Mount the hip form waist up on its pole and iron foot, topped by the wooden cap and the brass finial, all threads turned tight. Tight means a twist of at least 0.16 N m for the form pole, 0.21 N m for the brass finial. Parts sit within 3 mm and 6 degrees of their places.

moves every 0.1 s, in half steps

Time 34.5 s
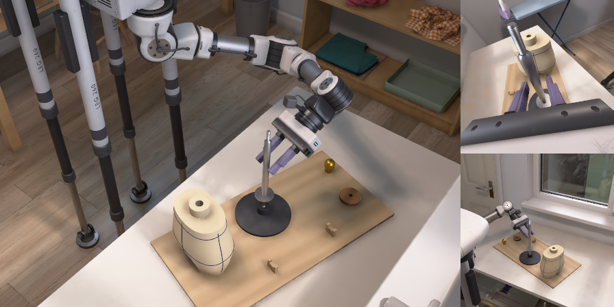C546 R520733463432555453443500582035e538732573

R496452498517500477500
R496452498520500472500
R498458499521500470500
R500468500521500470500
R502480501522500468500
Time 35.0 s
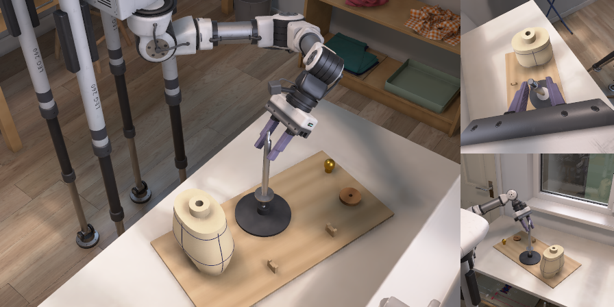C546 R520722463449578464443500582035e541709568

R503494504522500468497
R503502504522500468500
R505506503522500468500
R505506503522500468500
R505506504521500470500
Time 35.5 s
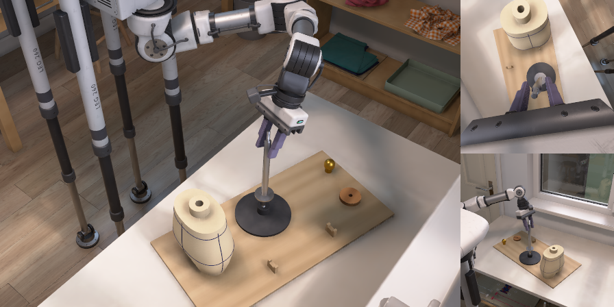C546 R521722464475595482443500582032e540691561

R505506504521500470500
R505504503519502474500
R504502502517500477500
R504502502512500484500
R501502503508500488500
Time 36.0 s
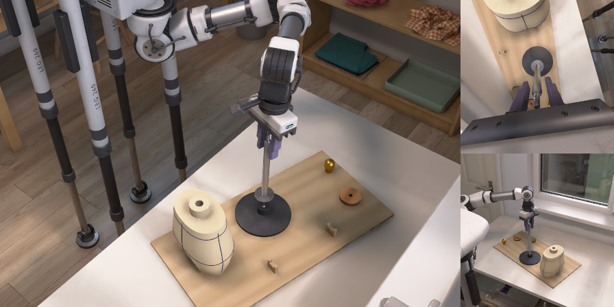C546 R522723464497600498443500582032e537680554

R501500503503500493500
hold
hold
R501500498500480500492
R501500498502454501500
